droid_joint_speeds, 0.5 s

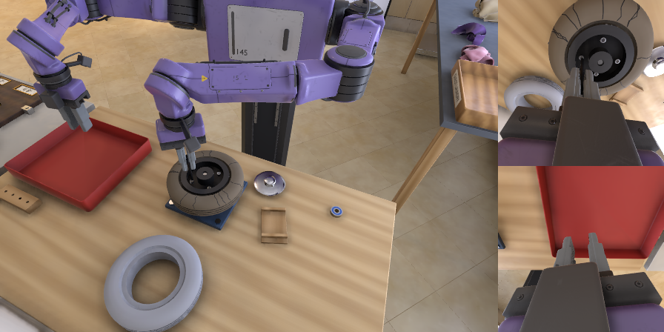R joints 115 86 69 112 -49 -114 63, 431 -420 172, 0 0 -100, 0 -100 0, 25. L joints 92 -3 90 71 -52 -110 -43, 481 -109 152, -1 0 -100, -47 88 1, 8. Torso joints 715. Base. Camera 898 123 637, -67 -13 -73, -22 98 2

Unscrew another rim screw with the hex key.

[0.00, 0.00, 0.00, 0.00, 0.01, -0.01, 0.00, 0.74, -0.28, -0.05, 0.35, 0.00, -0.18, -0.37, -2.04, 1.00, -0.003, 0.000, 0.000, 0.000]
